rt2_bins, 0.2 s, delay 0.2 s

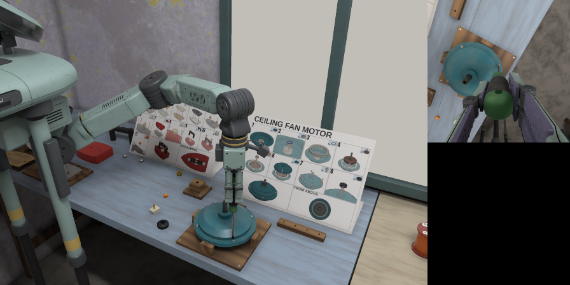R 312 -582 1005, 0 0 -100, -89 -45 0, 31. Base. Camera -385 -944 1569, 76 46 -47, 51 -86 -2

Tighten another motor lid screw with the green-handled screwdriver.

0 128 128 128 127 128 218 208 128 128 128
